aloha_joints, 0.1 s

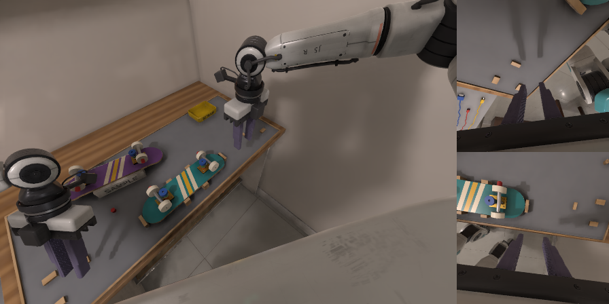R joints 108 35 -116 97 -77 73 -153, 480 -169 946, 0 0 -100, 51 -86 0, 44. L joints 97 57 -120 115 102 -92 35, 262 315 882, -50 18 -85, -34 -94 0, 29. Torso joints 387. Base. Camera 142 -21 1350, 59 -17 -79, -28 -96 0
[1.688, 0.999, -2.094, 2.011, 1.786, -1.612, 0.612, 0.22, 1.883, 0.602, -2.019, 1.691, -1.341, 1.277, -2.674, 0.34, 0.387, 0.000, 0.000, 0.000]

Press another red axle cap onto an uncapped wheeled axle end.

[1.667, 1.051, -2.137, 1.890, 1.916, -1.644, 0.646, 0.22, 1.886, 0.602, -2.017, 1.691, -1.338, 1.281, -2.675, 0.34, 0.386, 0.000, 0.000, 0.000]
